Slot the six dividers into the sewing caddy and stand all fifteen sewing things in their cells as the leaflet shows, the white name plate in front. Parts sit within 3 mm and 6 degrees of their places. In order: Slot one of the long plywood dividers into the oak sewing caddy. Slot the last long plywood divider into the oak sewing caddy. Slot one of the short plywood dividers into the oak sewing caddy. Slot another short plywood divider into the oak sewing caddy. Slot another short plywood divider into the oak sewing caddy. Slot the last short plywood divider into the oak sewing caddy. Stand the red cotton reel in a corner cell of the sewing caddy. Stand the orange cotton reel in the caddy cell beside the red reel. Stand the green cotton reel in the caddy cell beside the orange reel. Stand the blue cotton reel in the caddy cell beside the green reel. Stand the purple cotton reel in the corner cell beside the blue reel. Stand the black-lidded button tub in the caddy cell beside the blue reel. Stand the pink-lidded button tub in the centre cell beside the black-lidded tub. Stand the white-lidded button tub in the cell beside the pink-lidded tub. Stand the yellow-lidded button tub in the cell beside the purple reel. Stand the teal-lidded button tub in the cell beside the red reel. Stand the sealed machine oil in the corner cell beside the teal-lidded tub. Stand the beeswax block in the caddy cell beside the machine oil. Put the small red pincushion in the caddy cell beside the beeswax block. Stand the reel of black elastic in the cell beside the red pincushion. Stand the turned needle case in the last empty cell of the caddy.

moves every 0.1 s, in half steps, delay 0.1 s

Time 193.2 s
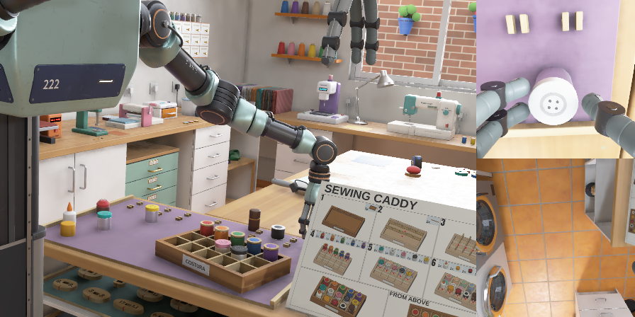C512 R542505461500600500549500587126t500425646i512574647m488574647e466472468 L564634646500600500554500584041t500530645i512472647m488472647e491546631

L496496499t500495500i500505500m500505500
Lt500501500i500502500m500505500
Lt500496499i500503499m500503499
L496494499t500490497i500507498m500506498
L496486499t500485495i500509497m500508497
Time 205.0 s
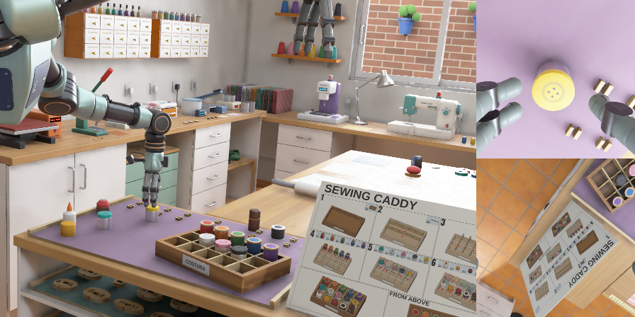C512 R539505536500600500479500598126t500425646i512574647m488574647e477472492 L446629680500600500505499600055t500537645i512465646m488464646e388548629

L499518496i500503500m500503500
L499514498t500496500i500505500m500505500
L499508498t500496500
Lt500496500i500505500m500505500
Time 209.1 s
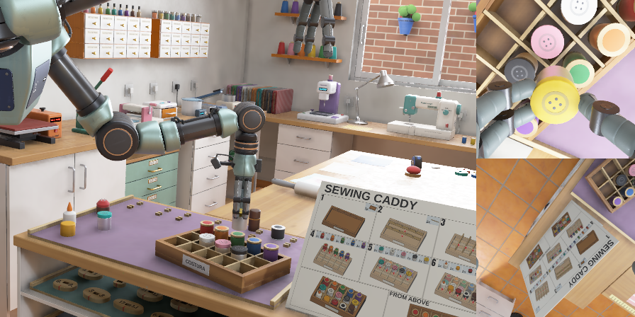C512 R539505536500600500479500598126t500425646i512574647m488574647e477472492 L514610602500600500502500600033t500526645i512476646m488477646e439563580

L541526414
L529536437
L516540465
L504536486
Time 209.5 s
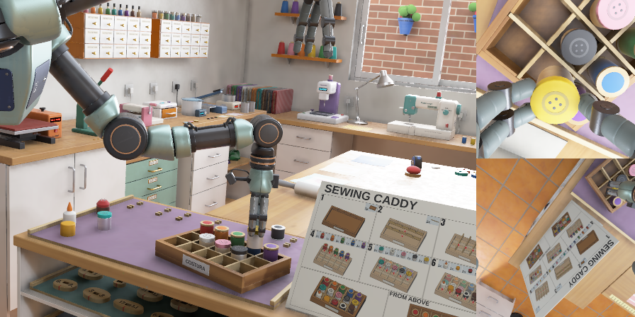C512 R539505536500600500479500598126t500425646i512574647m488574647e477472492 L522615588500600500502500600033t500526645i512476646m488477646e443561572

L499524498
L496512499
hold
hold
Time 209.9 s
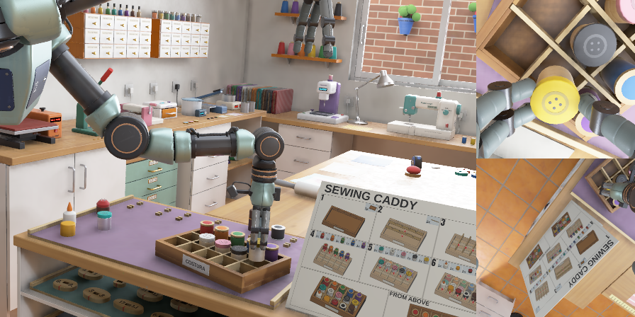C512 R539505536500600500479500598126t500425646i512574647m488574647e477472492 L523621586500600500502500600033t500526645i512476646m488477646e444561571

hold
L499512498
L499526498501498502500
L498532499
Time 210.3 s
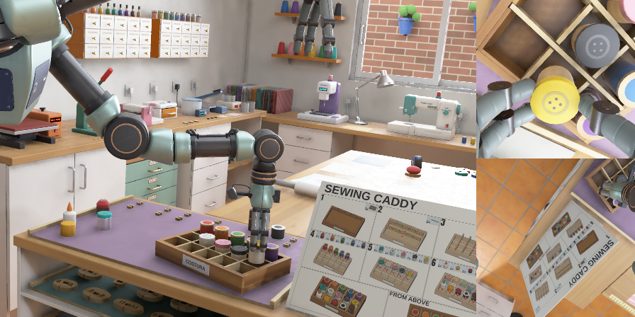C512 R539505536500600500479500598126t500425646i512574647m488574647e477472492 L523624586499600500501500600033t500526645i512476646m488477646e444560571

L499530498
L498524499
L499514498t500490497i500507498m500507498
Lt500497499i500502499m500502499
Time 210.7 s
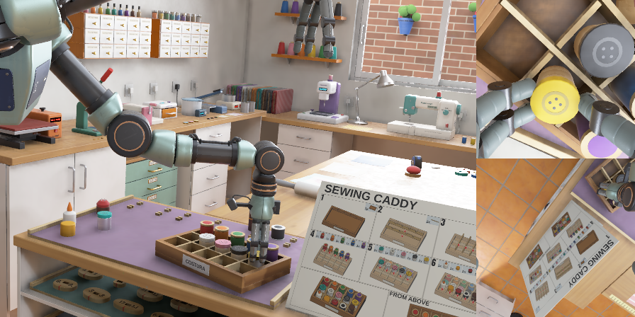C512 R539505536500600500479500598126t500425646i512574647m488574647e477472492 L523629586499600500501500600033t500526645i512476646m488477646e445559571

Lt500501500i500499500m500499500
Lt500502500i500498500m500498500
Lt500503500i500497500m500497500
Lt500504500i500496500m500496500
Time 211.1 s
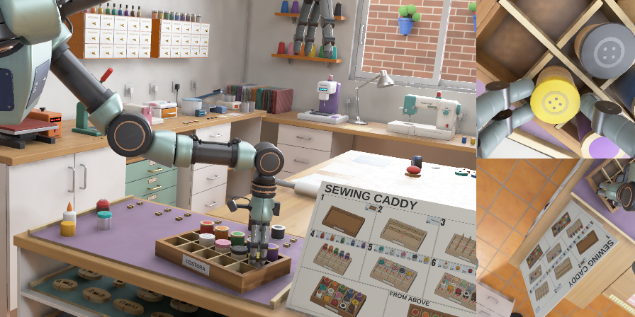C512 R539505536500600500479500598126t500425646i512574647m488574647e477472492 L523630586499600501501499600038t500529645i512474647m488474647e445559571

Lt500503500i500497500
Lt500501500i500497500m500497500
Lm500498500
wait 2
L496486499
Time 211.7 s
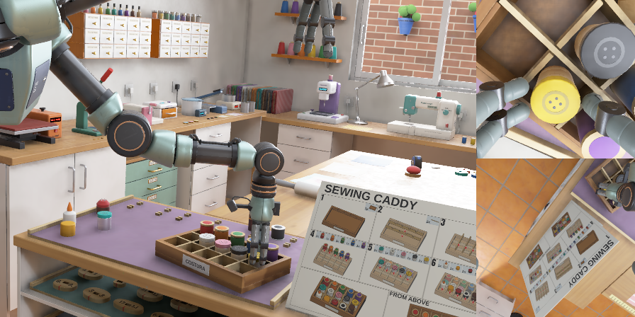C512 R539505536500600500479500598126t500425646i512574647m488574647e477472492 L523630586499600501501500600044t500531645i512470647m488470647e445559571

L496476499
L493472502
L486474507
L473478516
